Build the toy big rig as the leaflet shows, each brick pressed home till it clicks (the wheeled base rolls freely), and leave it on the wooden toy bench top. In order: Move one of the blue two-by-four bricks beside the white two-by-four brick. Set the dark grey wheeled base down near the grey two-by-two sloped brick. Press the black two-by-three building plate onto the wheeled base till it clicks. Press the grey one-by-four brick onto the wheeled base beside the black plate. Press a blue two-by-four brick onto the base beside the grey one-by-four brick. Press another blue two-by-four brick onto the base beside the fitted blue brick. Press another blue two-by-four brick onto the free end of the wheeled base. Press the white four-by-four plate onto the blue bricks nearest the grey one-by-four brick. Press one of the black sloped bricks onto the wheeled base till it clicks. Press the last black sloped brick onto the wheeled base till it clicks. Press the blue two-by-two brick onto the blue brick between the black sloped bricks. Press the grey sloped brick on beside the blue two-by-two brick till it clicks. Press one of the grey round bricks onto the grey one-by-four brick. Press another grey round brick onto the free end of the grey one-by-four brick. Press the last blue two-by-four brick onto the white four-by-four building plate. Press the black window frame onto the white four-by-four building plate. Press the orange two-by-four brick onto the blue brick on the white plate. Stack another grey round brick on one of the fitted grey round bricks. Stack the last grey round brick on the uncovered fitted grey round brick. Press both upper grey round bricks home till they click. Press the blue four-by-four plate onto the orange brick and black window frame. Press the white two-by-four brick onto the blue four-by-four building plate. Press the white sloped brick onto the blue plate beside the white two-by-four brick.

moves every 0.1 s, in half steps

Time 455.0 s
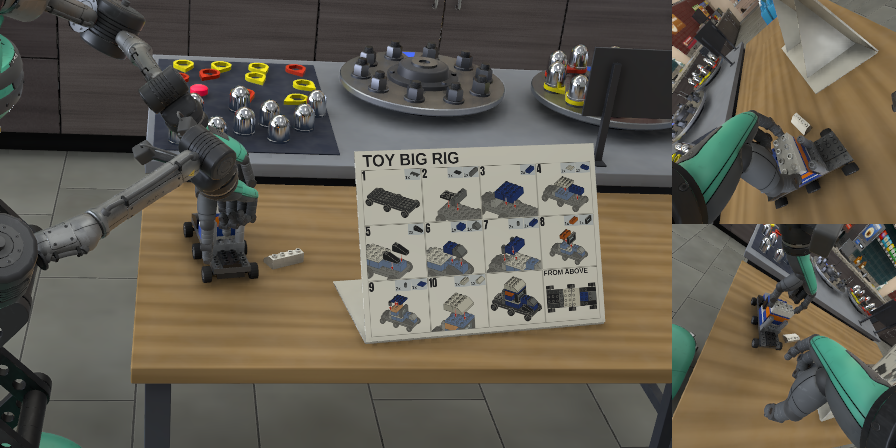C527 R468705632500600500522500598051t515502624i515592625m506544574r490540566l478539560e409672549 L467709680500600498405499468039t516490624i517419625m506455563r490457556l478458551e407662751

L499530503499500506500
L498530504
L498530504
hold
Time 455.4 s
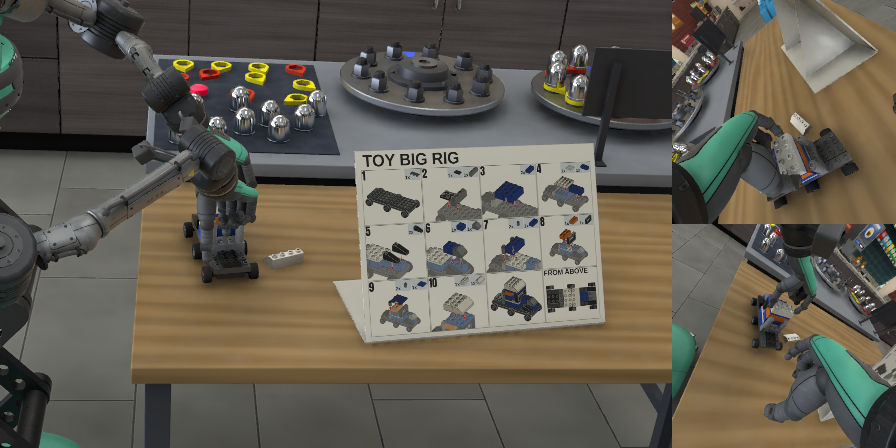C527 R467705632500600500522500598051t515502624i515592625m506544574r490540566l478539560e409672549 L467710680499600497405498468039t516490624i517419625m506455563r490457556l478458551e407662751

hold
hold
L498520504
L498514504
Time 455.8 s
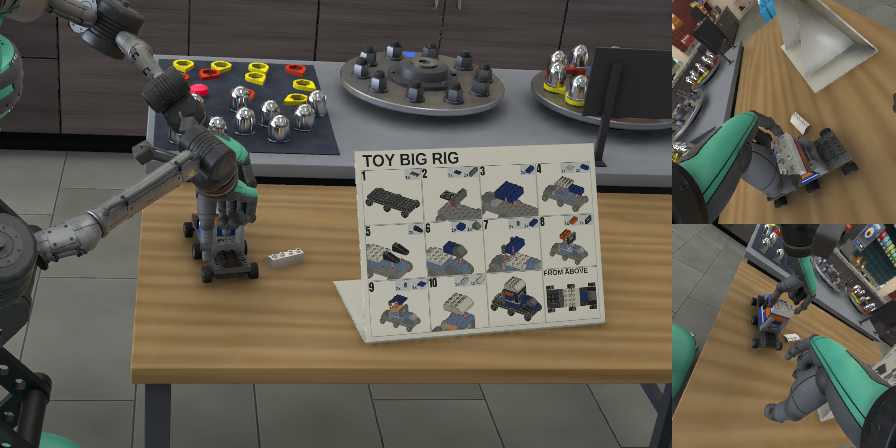C527 R468705632500600500522500598051t515502624i515592625m506544574r490540566l478539560e409672549 L467710680499600497405498468039t516490624i517419625m506455563r490457556l478458551e407662751

L498508504
L499502503t501468494i501529494
Lt500489499i500510499e504492502
Lt500501500i500499500
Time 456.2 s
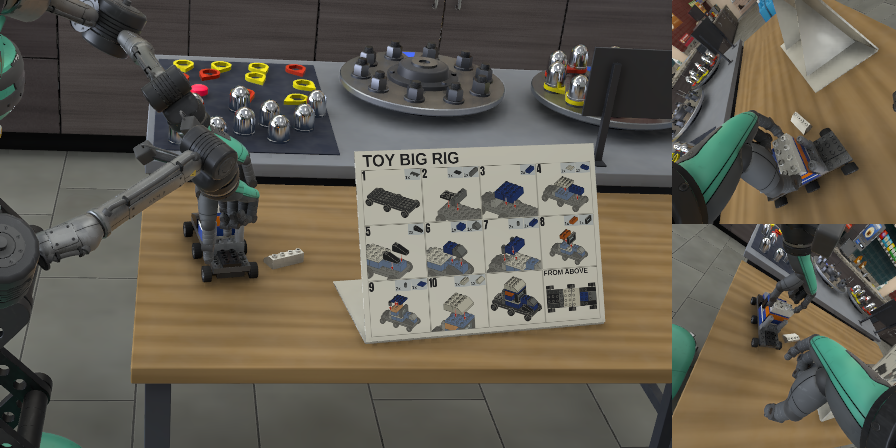C527 R468705632500600500522500598051t515502624i515592625m506544574r490540566l478539560e409672549 L467709680498600497405497468040t515491624i516418625m506455563r490457556l478458551e407661751

Li501499500
L498502501499500503500t501501500i501498500
Lt501501500i501498500
L500500500t500506500i500495501m500501502r500501501l500501501
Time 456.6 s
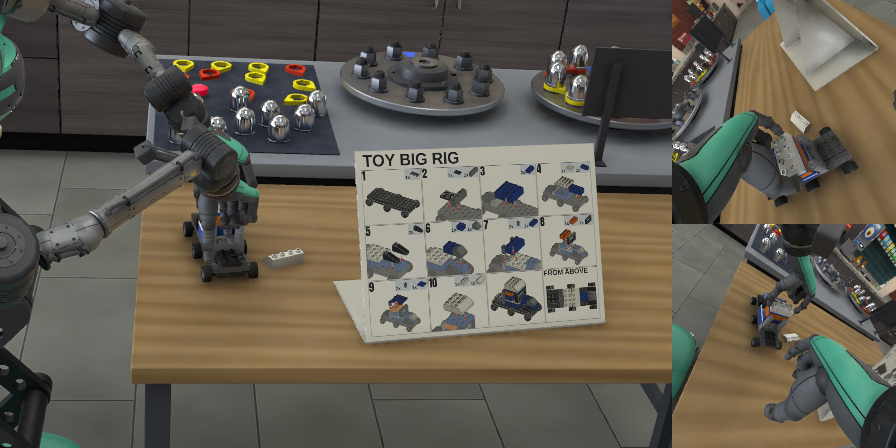C527 R468705632500600500522500598051t515502624i515592625m506544574r490540566l478539560e409672549 L467710681497600497405496468044t516493624i517415625m506455563r490457556l478458551e408661751

Li499492500m500501505r500500503
Lt499504500i498495500m500500506r500501504l501502505
Lt499500500m500500506r500503504l500501504
Li499501500m500500506r500502506l500501503
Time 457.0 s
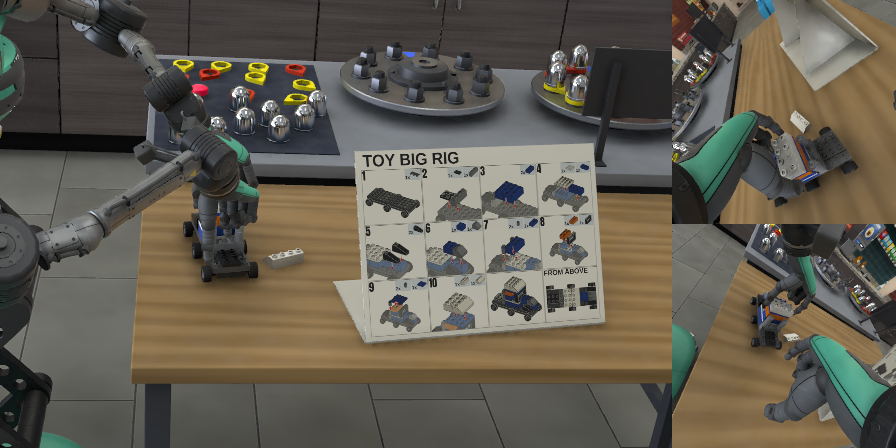C527 R468705632500600500522500598051t515502624i515592625m506544574r490540566l478539560e409672549 L467710681497600497405496468051t515498624i515409625m506456569r490459561l478460555e408661751

Lm500501505l501502503
Lr500500504l501501503
hold
Lm500500501r500500502
R501498502 L500498500l500500501
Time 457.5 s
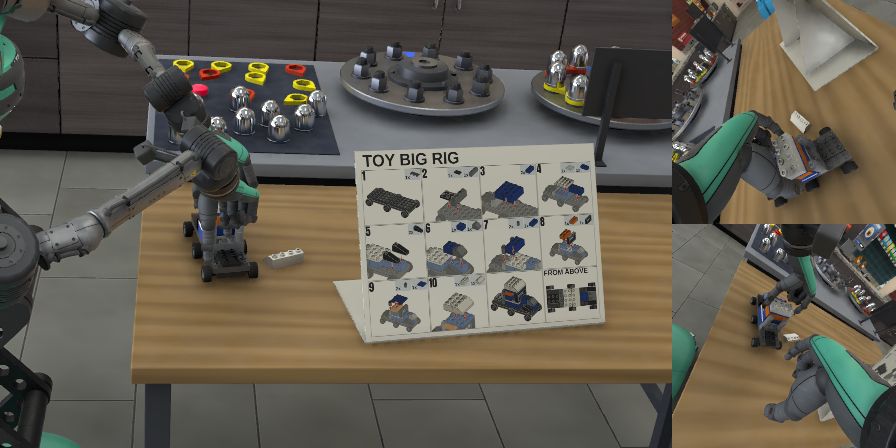C527 R468705632500600500522500598051t515502624i515592625m506544574r490540566l478539560e409672549 L467710681497600497405496468049t515497624i515410625m506456574r490460565l479461558e408661751

R508494516500506500500 L500484500l500500501
R518492534500512500500 L502468503
R529494558500522500500 L516460523
R541500579500530500500 L531464547502500499500
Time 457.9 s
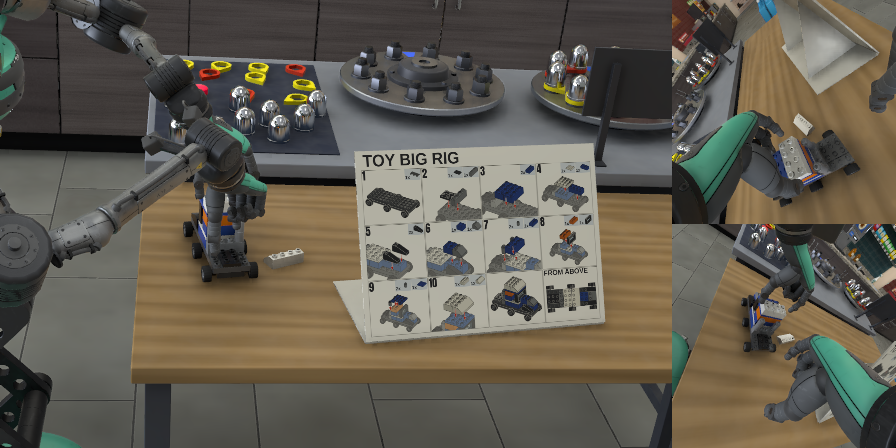C527 R471704638499600500530500595051t515502624i515592625m506544574r490540566l478539560e413674554 L468704682497600497405496468049t515497624i515410625m506456574r490460566l479461559e408659753

R547510591500534500500 L546474568
R550518596502536499500 L554486581502500499500
R550526596501538497500 L557496585
R549532595501538497500 L559502585
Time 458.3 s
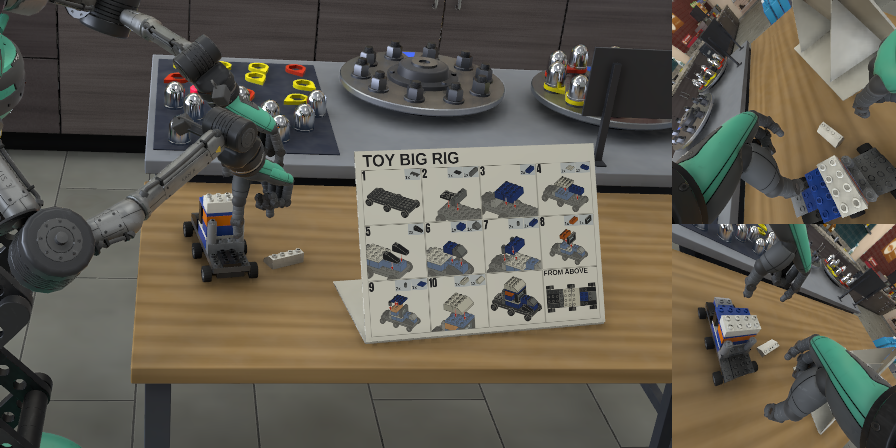C527 R481707658499600500553501585051t515502624i515592625m506544574r490540566l478539560e421679572 L479701698498600498405497468049t515497624i515410625m506456574r490460566l479461559e404654759

R548540593501538497500 L558506584501500497500e484482523
R546548590501538497500 L558508584502500496500e488482518
R539556580500536500500 L553510580
R533558567501534497500 L548512571
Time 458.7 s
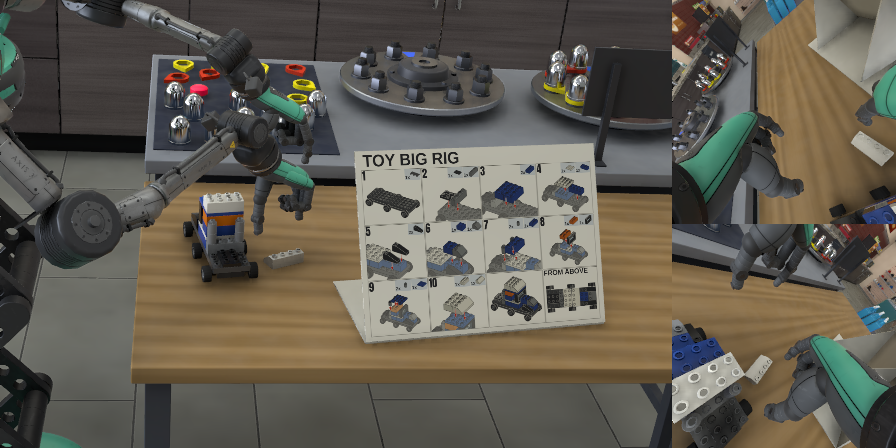C527 R491717676499600500574501568051t515502624i515592625m506544574r490540566l478539560e425681592 L491703715499600499405499469049t515497624i515410625m506456574r490460566l479461559e401651762

R523554545501526497500 L534514552501500497500
R512542525501518497500 L522512533
R507524510 L510506515
L503502505
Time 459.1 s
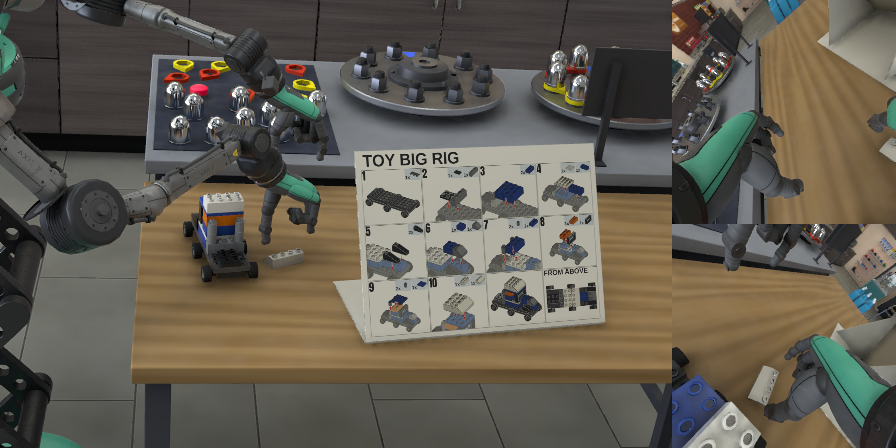C527 R494725683500600500582500557051t515502624i515592625m506544574r490540566l478539560e424682601 L496705724500600499405500469049t515497624i515410625m506456574r490460566l479461559e401651763

hold
hold
R493510500500502500500
R488524501
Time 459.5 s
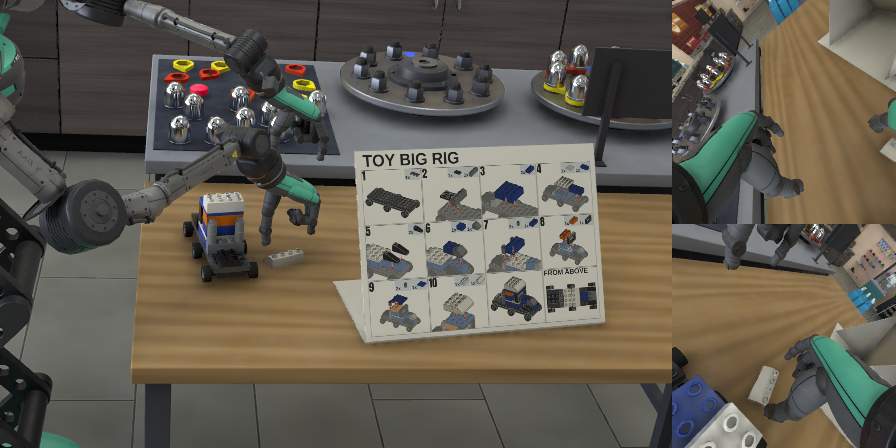C527 R494726683500600500583500556051t515502624i515592625m506544574r490540566l478539560e424682601 L496705724500600499405500468049t515497624i515410625m506456574r490460566l479461559e401651763

R488536501
R496540501499500503500
R498536501
R500524500
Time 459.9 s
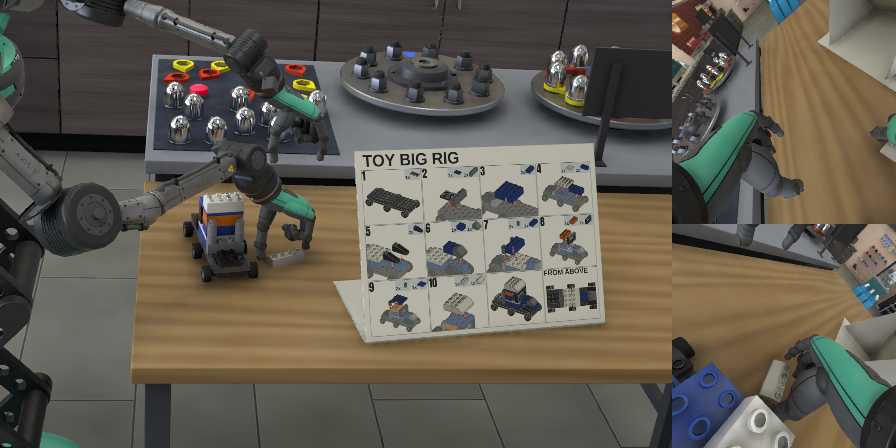C527 R492734683499600500583501556051t515502624i515592625m506544574r490540566l478539560e422683602 L496705724500600499405500468049t515497624i515410625m506456574r490460566l479461559e401651763

R498512501
hold
R499500498
Rt500503500i500498500
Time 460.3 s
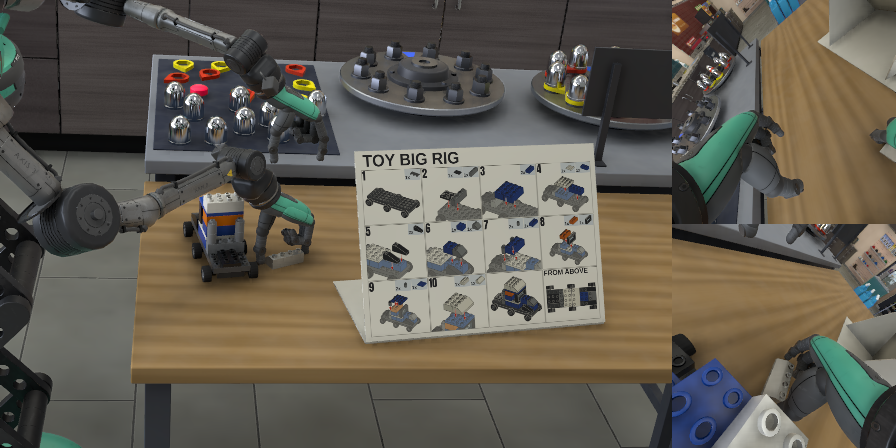C527 R492736683499600500583501556051t515502624i515592625m506544574r490540566l478539560e421684602 L496705724500600499405500468049t515497624i515410625m506456574r490460566l479461559e401651763

Rt500505500i500495500
Rt500505500
Rt500505500i500495500
Rt500505500i500495500
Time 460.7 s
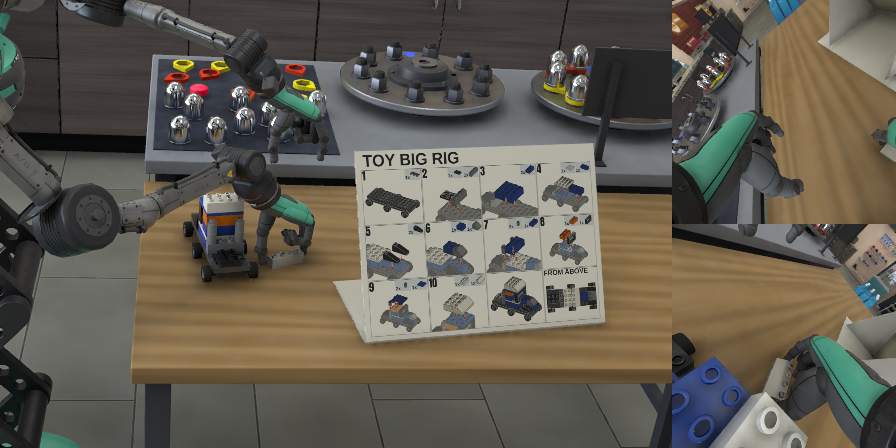C527 R492736683499600500583501556044t515507624i515587625m506544574r490540566l478539560e421684602 L496705724500600499405500468049t515497624i515410625m506456574r490460566l479461559e401651763

Rt500505500i500495500
Rt500504500i500495500
Rt501505500i501495500l500500499
Rt501514499i501487499m500500497r500500498l501500498
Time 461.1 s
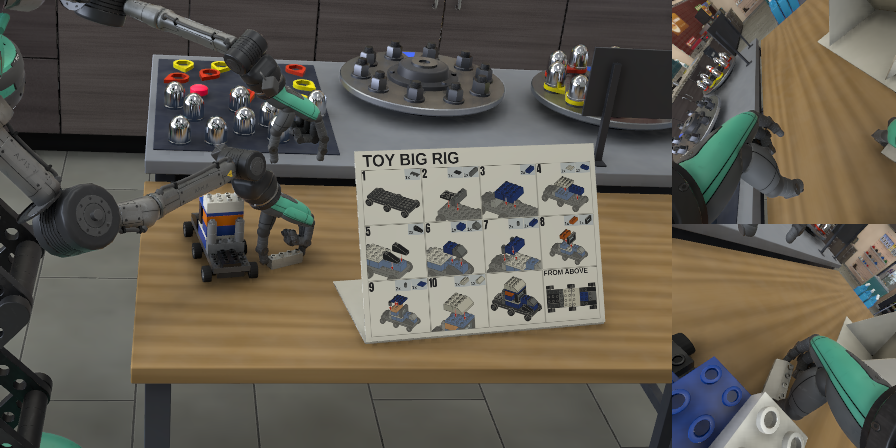C527 R492736683499600500583501556040t515509624i515584625m506544574r490540566l478539559e421684602 L496705724500600499405500468049t515497624i515410625m506456574r490460566l479461559e401651763

Rt501522498i502478498r500500497l501500497
Rt501523497i502477497m500500497
Rt501525497i502475497m500500497r500500497l501500497
Rm500500497r500500497
Ri502476496m500500497l500500498
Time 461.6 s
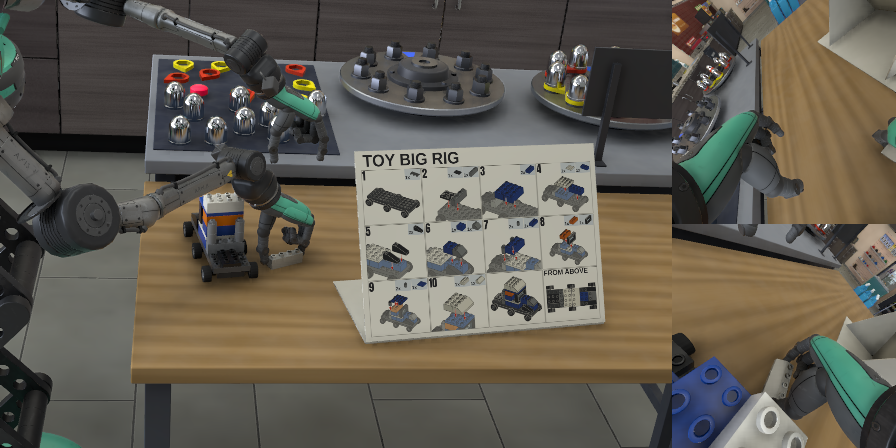C527 R492736683499600500583501556038t515510624i515583626m506544569r490540562l479539556e421684602 L496705724500600499405500468049t515497624i515410625m506456574r490460566l479461559e401651763

Rt502525496m500500497r500500497l500500498
R501496502 L500496500
R499482506500502500500m500500497r500501497l500501498 L499480503
R498464511500504500500 L499460513
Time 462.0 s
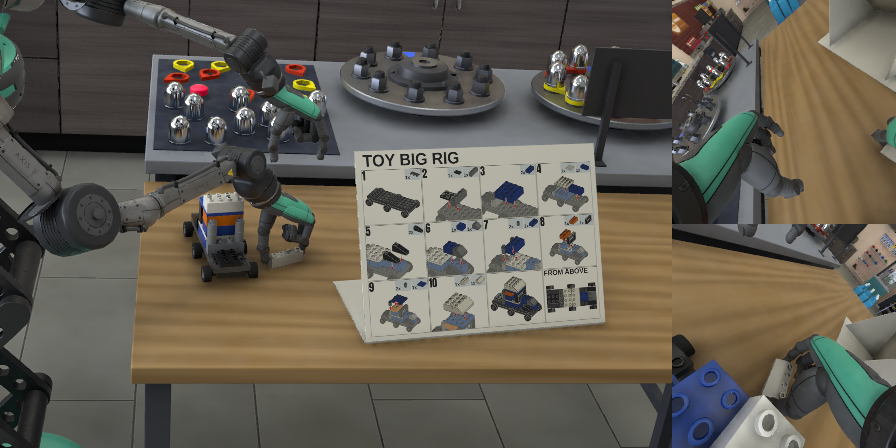C527 R492734683499600500583501556038t515511624i515583625m506544566r490540559l479540554e422684602 L496704724500600499405500468049t515497624i515410625m506456574r490460566l479461559e401651763

R496438522502508499500m500500497r500501498l500501498 L496440534
R491418530500512500500 L493430555
R484406537500514500500 L491440576501500502500
R476404540499514498500m500501499r499501499l500501499 L490460586
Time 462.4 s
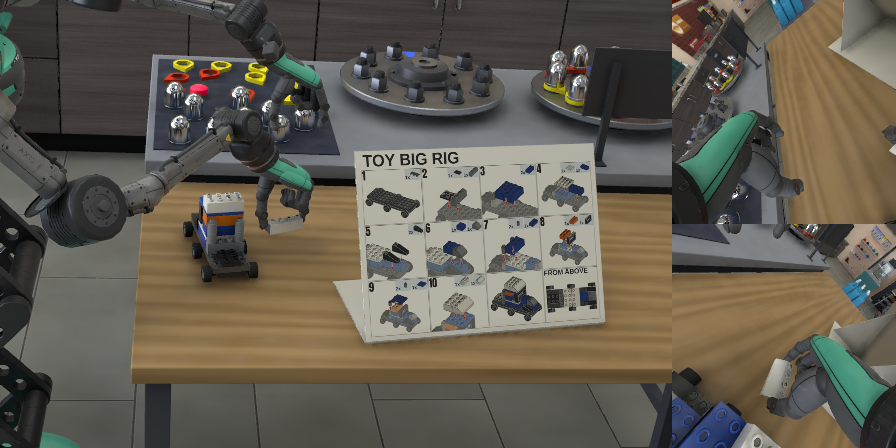C527 R491719689499600501587500549038t515511624i515583625m507544563r490541557l479541552e423681606 L495691734500600500405500469049t515497624i515410625m506456574r490460566l479461559e396646767

R465406538497514499500e516478530 L491484573
R454410536498514501500e523470520 L493500550
R435424525500514500500r500502499e515482512 L495504525
R417446510500514500500e497502507 L500502507
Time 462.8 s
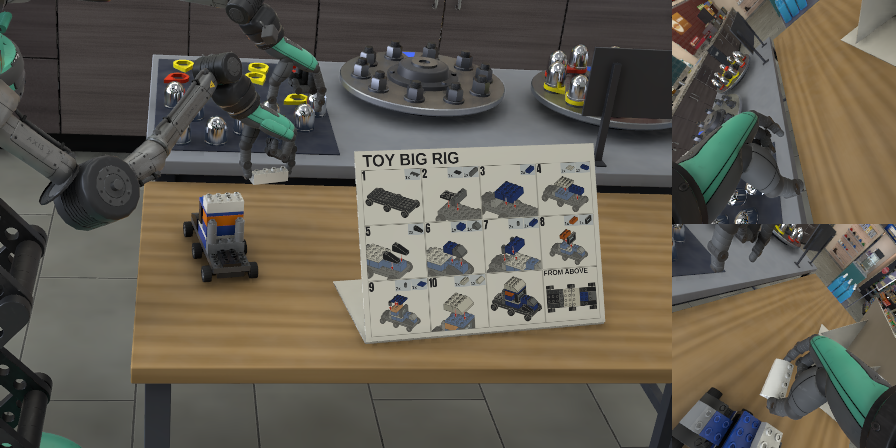C527 R481700696500600500592500540038t515511624i515583625m506545563r490542556l478542551e427677611 L494689746500600500405500469049t515497624i515410625m506456574r490460566l479461559e391644771

R415482485498514501500e481524489
R426510465499512503500e474532472
R449524460499510503500 L500498500
R471522467498506501500
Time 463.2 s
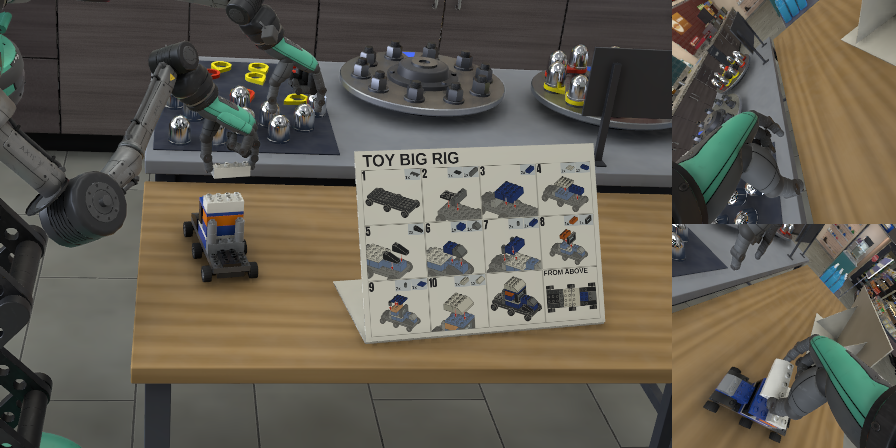C527 R466699691500600501595500531038t515511624i515583625m506545563r490543556l478542551e422683606 L494690746500600500405500469049t515497624i515410625m506456574r490460566l479461559e391644771

R488516482498504501500
R496508493
hold
hold
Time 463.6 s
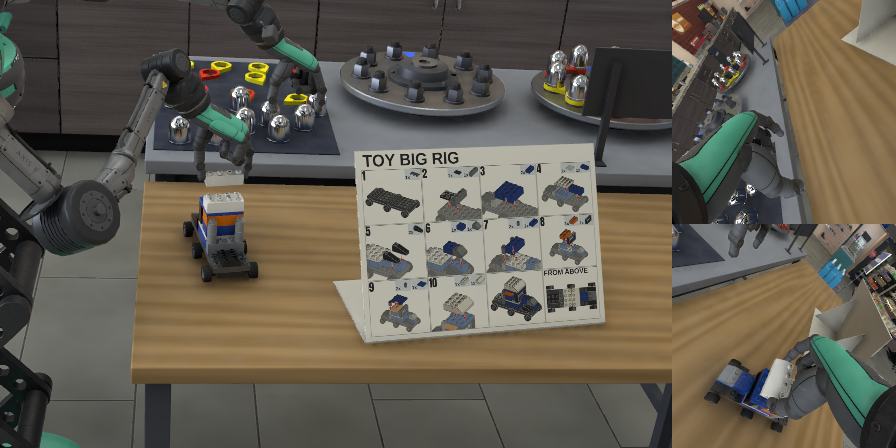C527 R464701689499600500595501530038t515511624i515583625m506545563r490543556l478542551e421684604 L494690746500600500405500468049t515497624i515410625m506456574r490460566l479461559e391644771

R494506499497498499500
R491514497497496499500
R492522498
R497526499
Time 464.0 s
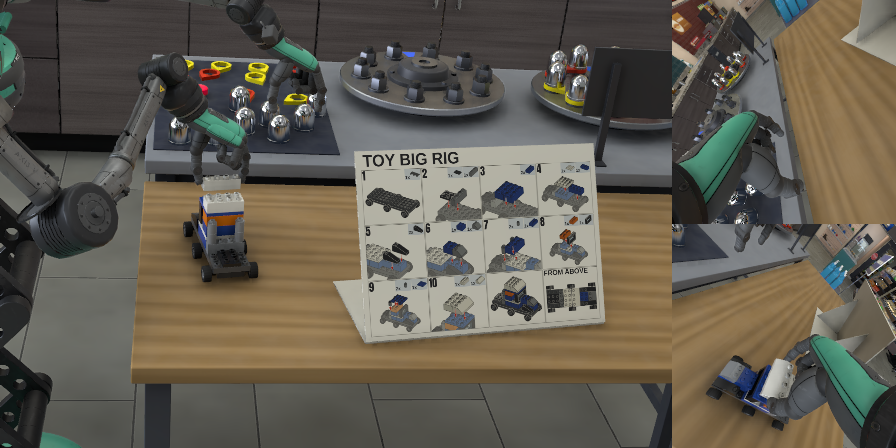C527 R463704688500600499595501531038t515511624i515583625m506545563r490543556l478542551e420685603 L494690746500600500405500468049t515497624i515410625m506456574r490460566l479461559e391644771

R499524498
R499518498
R500508500
R500502500
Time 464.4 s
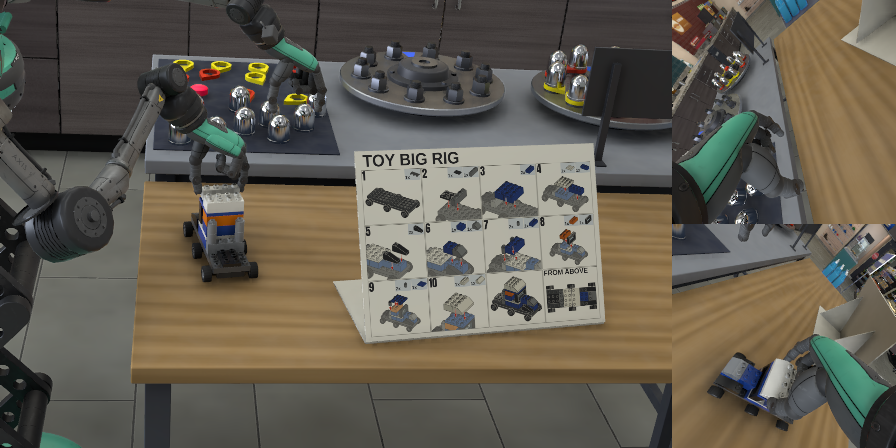C527 R463708688499600499595501531038t515511624i515583625m506545563r490543556l478542551e419686602 L494690746500600500405500468049t515497624i515410625m506456574r490460566l479461559e391644771

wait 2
R501500497499500498500
R501500494
R501502497
R500504500
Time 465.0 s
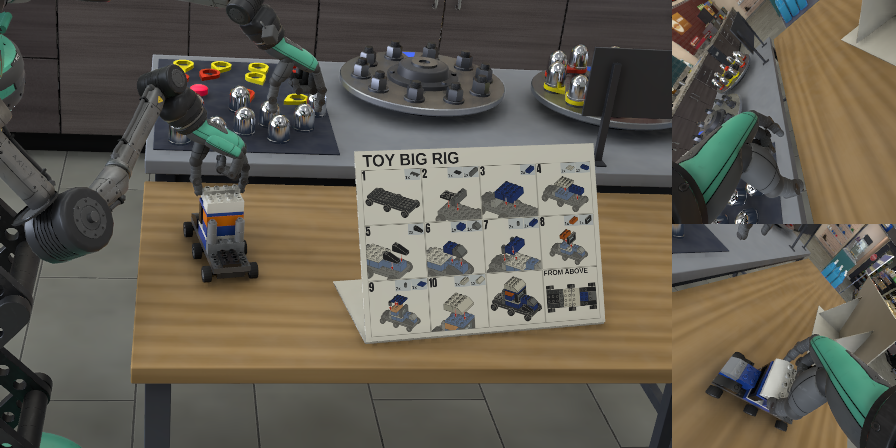C527 R463708687500600498595500531038t515511624i515583625m506545563r490543556l478542551e419686602 L494690746500600500405500468049t515497624i515410625m506456574r490460566l479461559e391644771

R500506500
hold
R499502498
R500502500
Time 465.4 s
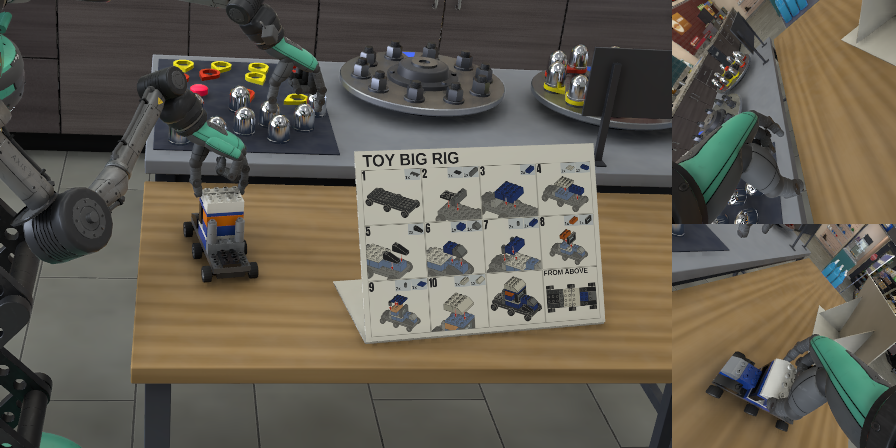C527 R463709687500600498595500531039t515511624i515583625m506545563r490543556l478542551e419686602 L494690746500600500405500468049t515497624i515410625m506456574r490460566l479461559e391644771

R500502500
hold
Rt502529495i503471495
R500506500t502538491i504463491
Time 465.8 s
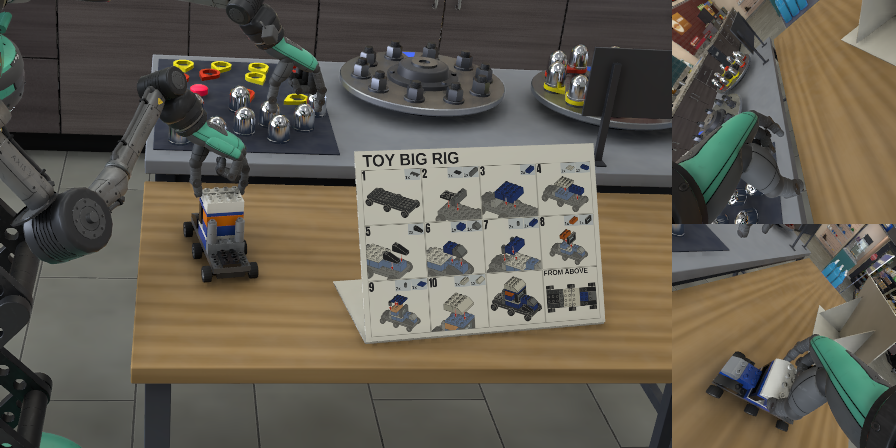C527 R463709687500600498595500531038t515511624i515583625m506545563r490543556l478542551e419686602 L494690746500600500405500468049t515497624i515410625m506456574r490460566l479461559e391644771

R500512500t503539490i505461490
R500516500t503541489i505460489
R502520499
R502524499499500503500
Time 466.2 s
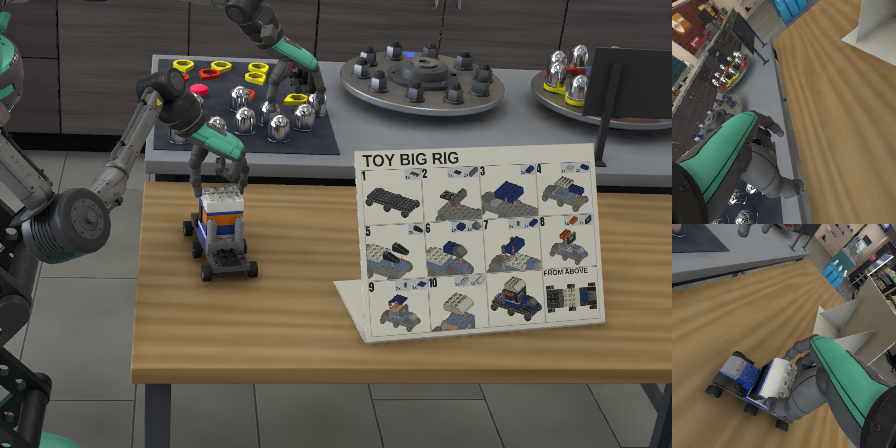C527 R463709688501600499595500531038t516511624i517583625m506545563r490543556l478542551e418686602 L493689746500600500405500468049t515497624i515410625m506456574r490460566l479461559e391644771

R503528498498500504500
R502532496496500505500
R502534496494500506500
R501532497
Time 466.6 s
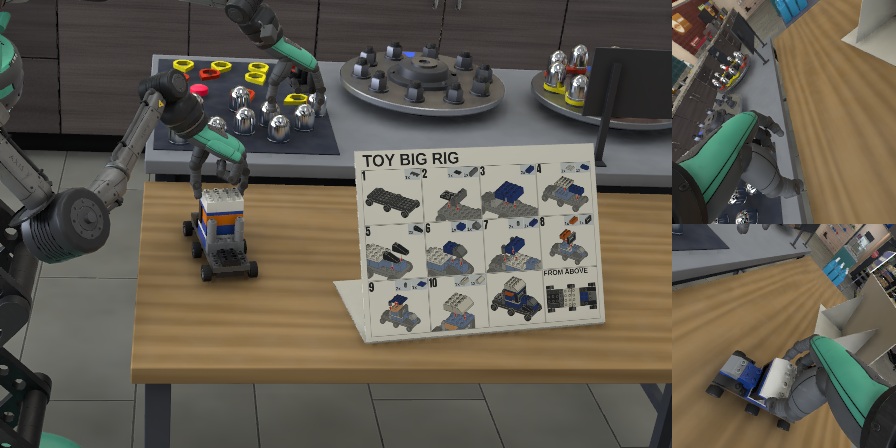C527 R463710688499600499595502531038t516511624i517582625m506545563r490543556l478542551e418686602 L493689746500600500405500468049t515497624i515410625m506456574r490460566l479461559e391644771

R501530497498498504500
hold
hold
R501522494
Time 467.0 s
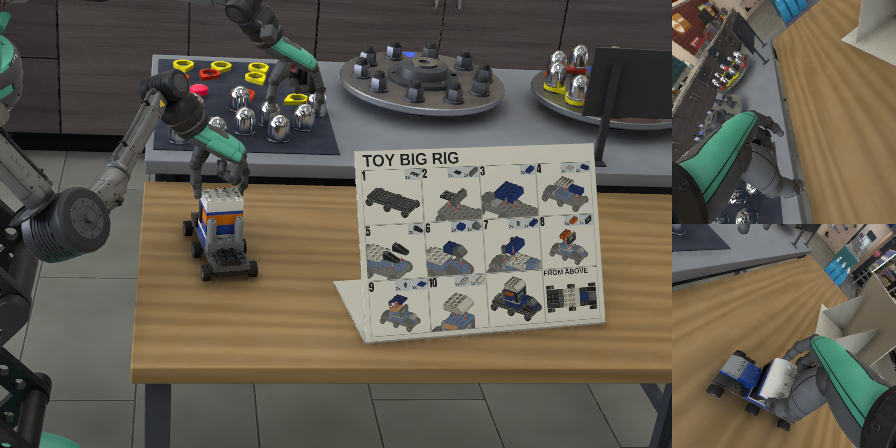C527 R463710688498600499595502531038t516510624i517582625m506545563r490543556l478542551e418686602 L493689746500600500405500468049t515497624i515410625m506456574r490460566l479461559e391644771

R502514496
R501508497
R501504497t501532494i501470494
R502502499t500511499i500489499
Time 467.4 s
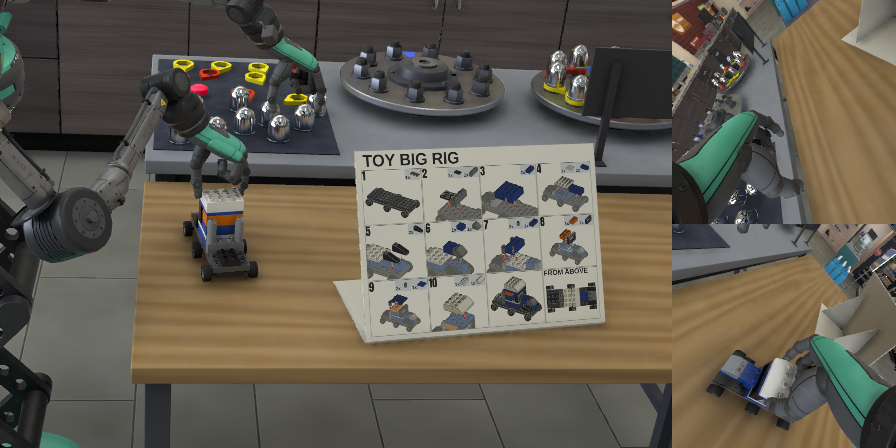C527 R463710688498600498595503531038t516510624i517582625m506545563r490543556l478542551e418686602 L494690746500600500405500468049t515497624i515410625m506456574r490460566l479461559e391644771

R500502500t500499500i500501500
hold
Rt500499500i501502500
Rt500499500i501502500
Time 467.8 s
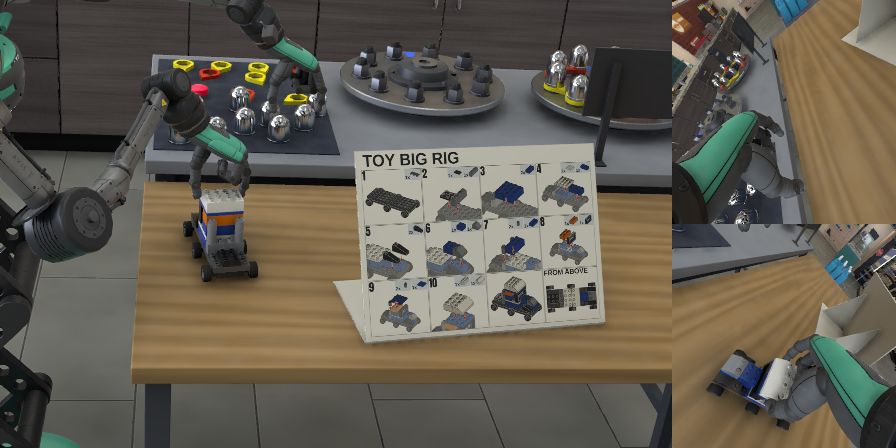C527 R463710688497600498595503531043t516507624i517585625m506545563r490543556l478542551e418686602 L494689746500600500405500468049t515497624i515410625m506456574r490460566l479461559e391644771

Rt500494499i500505500m500500502r500499501l500499501
Rt500493500i499508500m500499506r500499502
Rt499496500i498505500m500498507r500498506l501498505
Ri498501500m500499507r500499504l501499504
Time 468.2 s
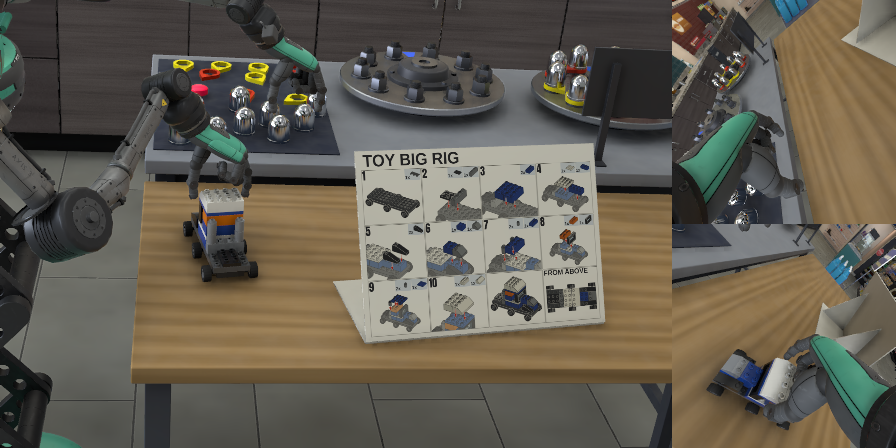C527 R463710688497600497595504531051t516501624i516592625m506543569r490542559l478540554e418686603 L494689746500600500405500468049t515497624i515410625m506456574r490460566l479461559e391644771

Rt499501500m500500506r500498507l501498504
Rl500500504
Rt500501500r500499504l500500504
Rm500500501r500500502
